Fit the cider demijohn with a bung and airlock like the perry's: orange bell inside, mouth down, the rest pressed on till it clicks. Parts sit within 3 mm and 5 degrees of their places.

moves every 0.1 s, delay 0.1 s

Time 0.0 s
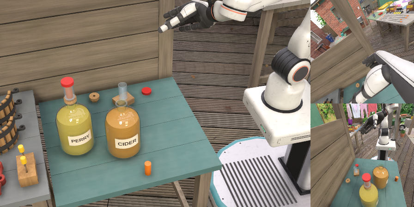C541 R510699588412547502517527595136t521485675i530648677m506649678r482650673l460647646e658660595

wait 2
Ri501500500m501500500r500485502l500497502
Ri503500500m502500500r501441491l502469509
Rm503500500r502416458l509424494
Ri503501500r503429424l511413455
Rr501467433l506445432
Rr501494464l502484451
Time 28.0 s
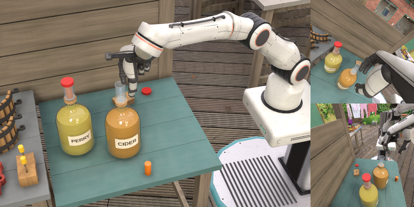C541 R480720522490599497476501597048t521532677i533601678m509602678r486557594l469555584e585679550

R523512482494501512500
R522525482493501511500
R521539483493502510500
R517550487494502506500
R512556490497502500500
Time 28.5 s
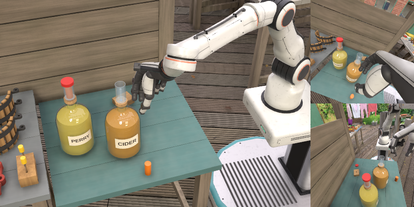C541 R490734511470594486478507597048t521532677i533601678m509602678r486557594l469555584e600668556

R507559493501503495500
R503559494504503491500
R501555496507502486500
R499550497510502483500
R498546497510502485500
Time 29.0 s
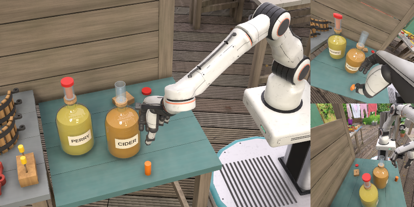C541 R493763507481598492483505598048t521532677i533601678m509602678r486557594l469556584e591676547

R499548498507502489500
R500541500504501494500
R500529501
R500516501
hold
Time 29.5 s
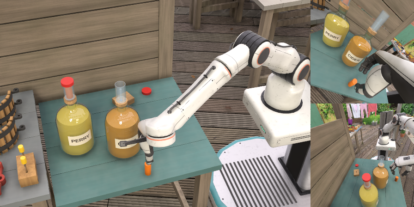C541 R493786507499600504486496599048t521532677i533601678m509602678r486557594l469556584e579694537

hold
hold
hold
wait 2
R500499500
hold
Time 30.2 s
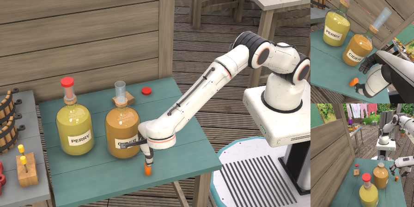C541 R493788506498600504485496599048t521532677i533601678m509602678r486557594l469556584e579694537

hold
R501498501
hold
R501500501t500502500i500498500m500498500
R501506501t500505500i500496500m500495500
R502513502500500499500i500496500
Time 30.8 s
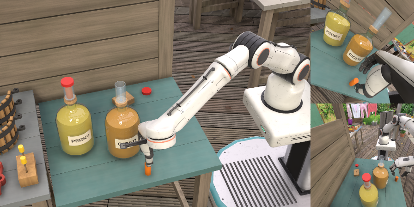C541 R493788506498600504485496599046t522533677i533600678m509601678r486557594l469556584e579694537

R502518502t500504500i500496500m500495500
R501519501i500499500m500499500r500500499
R501515501t500503500i500499500m500499500r500501497l501501497
R501510501t499500500r500500501l501500500
Rt500502500i500498500m500498500r500500499l501500499
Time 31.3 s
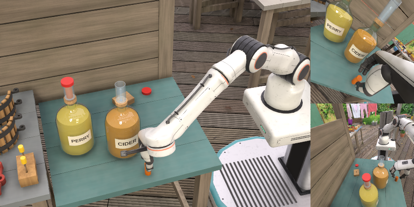C541 R494797506500600504485496599037t522538677i533596678m509596678r486557593l470556584e577697536

Rt500499500i500499500m500499500r500500502l500499502
R501499501
Rt500499500
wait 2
Rt500505500i500496500m500495500
R500500501
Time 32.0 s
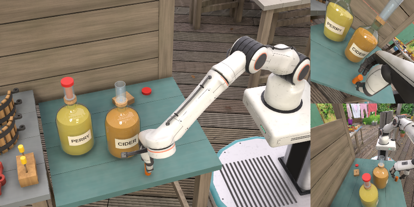C541 R494798506499600504485496599035t521538677i533595678m509595678r486557594l470555585e577697535

Rt500505500i500496500m500495500
R501500501t500504500i500496500m500495500
Rt500504500i500496500m500495500
Rt500504500i500496500m500495500
Rt500504500i500496500m500495500
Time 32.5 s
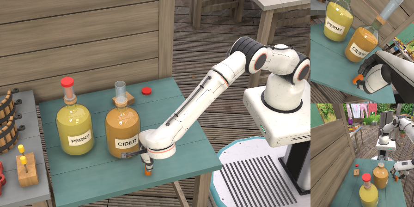C541 R494798506499600504485496599020t522545677i533588678m509586678r486557594l470555585e577698535

Rt500499500i500496500m500501500
Rt500501500i501500500m500499500
R500497501t500506498i500499499m500498498r500500498l500501499
R500486502i500500499m500497499r500500496l501501497
R501473502499499501500i499499500r500500496l501501496
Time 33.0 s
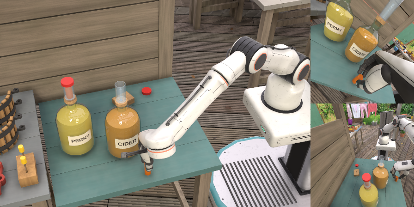C541 R494797506500600504485496599018t522546677i534586678m509585678r486557593l470556584e577698535

R501457502497497504500i499498500r500500496
R501445503495495507500t500503499m500497499r500501496l500501497
R502441505493494511500
R502445507492494514500t500504499i500497499l500501498
R501443508492493515500t500505499r499501498l500500498
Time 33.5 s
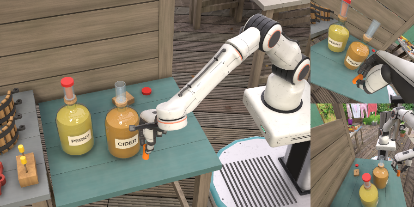C541 R493772507486599495478502597018t522546676i533586678m509585678r486558587l470557579e587682544

R498438510494492513500t500506499r499501498
R495434512497492510500r499501498l500500498
R492435514501493505500
R488437517504493502500
R484438521506492499500
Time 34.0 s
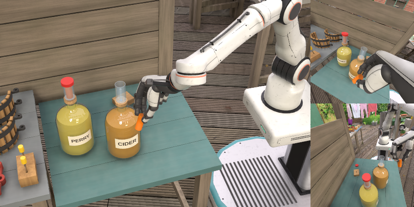C541 R490739513471594485463503593017t522547677i534586678m509585678r485559584l469558576e603666559

R481444525507493495500
R478454527509494491500
R476464527510494488500
R476470527509495489500
R477476528507496490500
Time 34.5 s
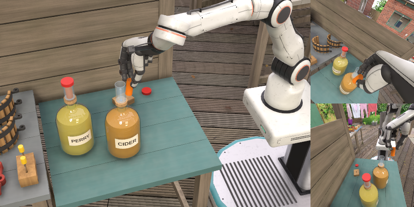C541 R479713527486599497451496587017t522547677i534586678m509585678r485559584l469558576e596669559

R479482527505496491500
R481494524503497494500
R486507519502497497500
R493517511
R498518505
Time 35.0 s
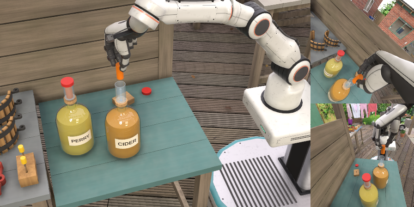C541 R470709539498600503445496583017t522547677i534586678m509585678r485559584l469558576e581678557

R500511501
hold
hold
hold
R501503501500499500500
R501506500
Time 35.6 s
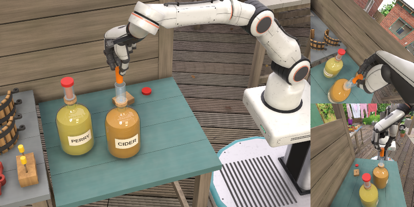C541 R470713539498600503445496583017t522547677i534586678m509585678r485559584l469557576e583677558

R501506500501500501500
R501507500
R502510501500500500500
R502513501
R501515501
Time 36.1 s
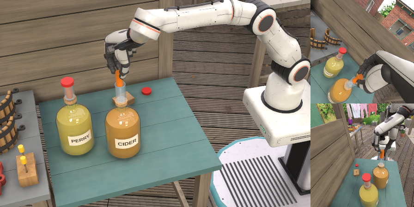C541 R470718539497600504444495583017t522547677i534586678m509585678r485559584l469557576e585675559

R501516501
R501516501
R501514501
R501508501
hold
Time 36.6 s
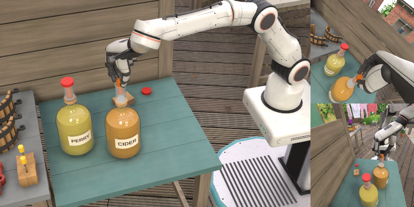C541 R470726539497600504444495583017t522547677i534586678m509585678r485559584l469558576e586674560

hold
Rt500503500i500499500m500499500
Rt500499500i500499500m500499500
Ri500501500m500501500
Rt500499500i500502500m500502500
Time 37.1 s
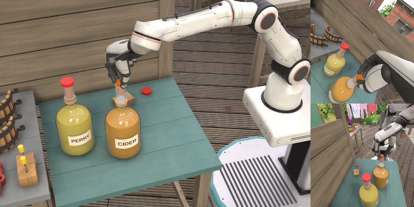C541 R470727539497600504444495583018t522545677i534586678m509584678r485559584l469557576e586674560

Rt500498500i500503500m500503500
Rt500497500i500504500m500504501
Rt500491500i500508500m500512501r500500503l500499502
Rt500491500i500508500m500516501l501498505
Rt500494500m500516501l501499506
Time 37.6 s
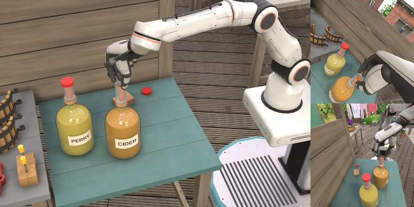C541 R470727539497600504444495583031t522539677i534593678m509591677r486559586l469557577e586674560

Rm500505500r500500503l501499505
Rm500498500r500500503
Rm500496500r500500503l501500502
Rm500497500r500500503
hold
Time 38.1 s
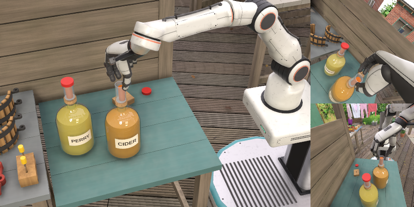C541 R470727539497600504444495583041t522535677i534597678m509598678r486559591l470556584e586674560

Rr500499502l500500501
hold
Rr500499501
R500494502499501500500t500495500i500506500m500505500r500499501
R500486503496501499500t500490500i500511500m500511500
R497482510492502496500t500488500i500512500m500512500
R492484519486504493500
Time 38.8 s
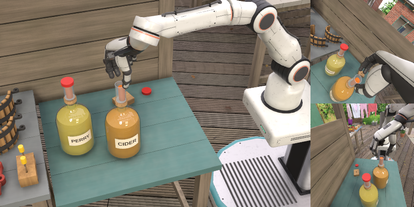C541 R470723539499600500445499584055t521529677i534605678m509605678r486557594l469556585e585675560

R489492525482506491500
R490502525481506490500
R492513520481506490500
R495522514482506490500
R497523509485505491500
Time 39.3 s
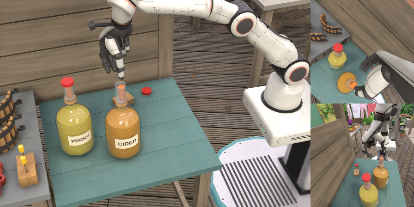C541 R466724548514594468458535583066t521523677i534610678m509610678r486557594l469556585e572683568

R499519505489503494500
R501512502494502497500
R502504501498501499500
hold
hold
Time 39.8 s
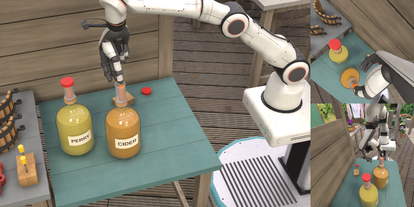C541 R465731549520587454465550579066t521523677i534610678m509610678r486557594l469556585e567687573

hold
hold
hold
R501499500
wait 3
R504503500
R506506500
R505507501
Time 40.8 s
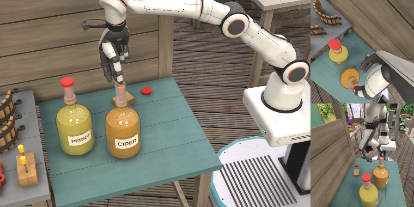C541 R466733549520587454465550579066t521523677i534610678m509610678r486557594l469556585e569685573

R502508501
R501507501500500499500
R501504500
R500502501500500500500
R500500500
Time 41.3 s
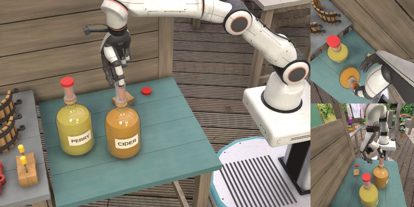C541 R467736549520586454465550579066t521523677i534610678m509610678r486557594l469556585e570684573

R500499500
hold
R500499500
R500499500
R500500500
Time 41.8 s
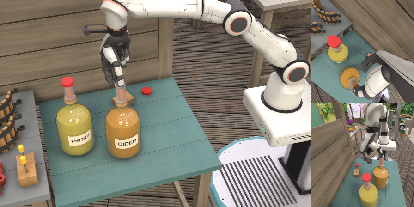C541 R466736549520586454465550579066t521523677i534610678m509610678r486557594l469556585e569685573

R500500500
R500499500
Rt500501499
hold
hold
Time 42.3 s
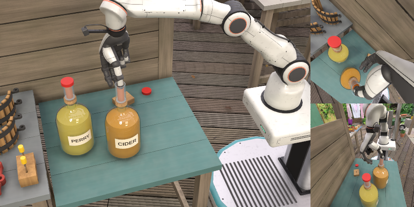C541 R466736549520586454465550579066t521523677i534610678m509610678r486557594l469556585e569686573

hold
R501488500
R502478502501501500500
R504478508503503501500t500499501
R507485515505504501500
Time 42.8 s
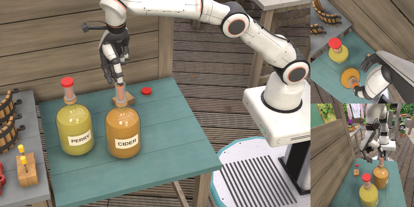C541 R466732549520587455465550580066t521523676i534610678m509610678r486557594l469556585e567687572

R509495521507506504500
R511504523509507506500
R512508522510507507500
R512510522511508509500
R513514524514510513500
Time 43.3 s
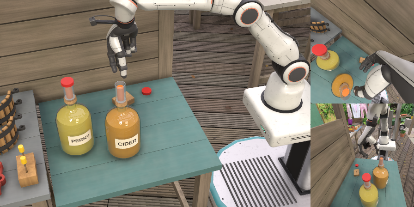C541 R469731560508593465471536589067t521522677i534610678m509610678r486557594l469556585e579676574

R515516525515512515500
R516521528515514517500
R518527534515517519500
R519532539511518515500
R518536545505520508500
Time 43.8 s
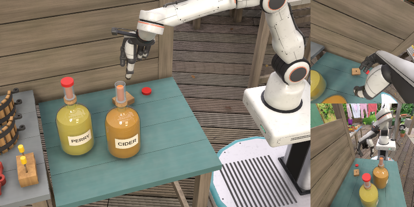C541 R475741576475596491488506599067t521522677i534610678m509610678r486557594l469556585e599664575

R517540549500521502500
R516541549498521499500
R516541548496520494500
R514543549493519487500
R511543547493518482500
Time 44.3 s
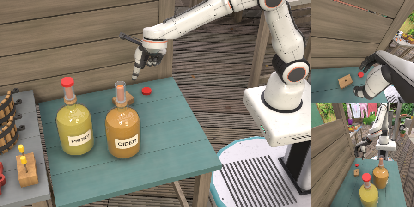C541 R485765604473596502529506596067t521522677i534610678m509610678r486557594l469556585e591667581

R510546545494518480500
R509547538497517484500
R509548530501514490500
R507541518503509495500
R504531508502505499500
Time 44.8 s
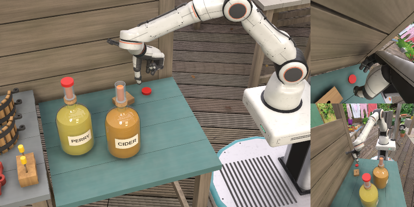C541 R491791624500600499557501582067t521522677i534610678m509610678r486557594l469556585e569684589

R501518502
R501506499
R501500499
hold
hold
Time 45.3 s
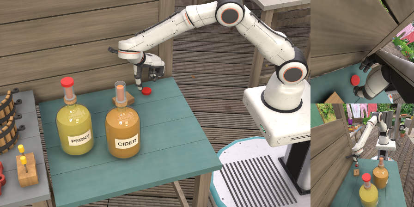C541 R491798626500600500560500580067t521522677i534610678m509610678r486557594l469556585e567686589

R500506500501500500500t500505500i500495500m500495500
R500514500i499498500m500498500r500500499l501500498
R500520500t500502500i500498500m500498500r501500500l501500500
R500520501t500501500i500499500m500499500r501500500
R501516500t500503499i500497499m500497499r500500498l500500498
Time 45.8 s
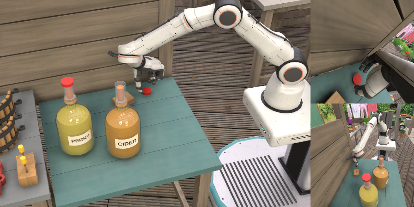C541 R491805626500600501560499580060t522526677i534607678m509608678r486557593l470556584e564690590

R501509500t500502500i500499500m500499500r499500500l501500500
R501504500t500504499i500498500m500499500r499500498l500500498
Rt500499500i500500501r500500502l500500501
Rt500499500l500500501
hold
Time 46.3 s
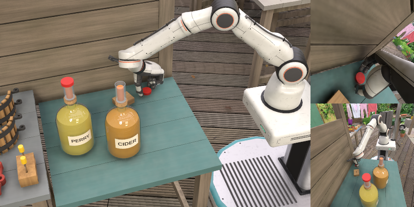C541 R491808626500600501560500580055t521529676i534605678m509605678r486557593l470556584e564691590

Rt500502500i500496499m500498500
R501501500t500504500i500493499m500495500
Ri500494500
R501502500t500504500i500496500m500495500
Rt500504500i500496500m500495500
Rt500505500i500495500
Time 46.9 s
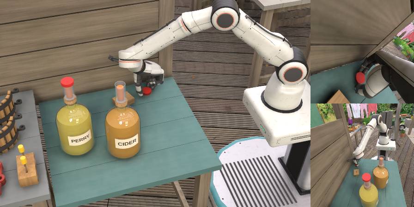C541 R491809626499600500559500580048t521530677i534598678m509600678r486557594l470555585e564691590

Rm500495500
Rt500506500i500496500m500495500
R502500501t500506500i500495500
R502490500501499499500t500502500i500495500m500500501
R502476500501498500500t500505499i500499500m500499500
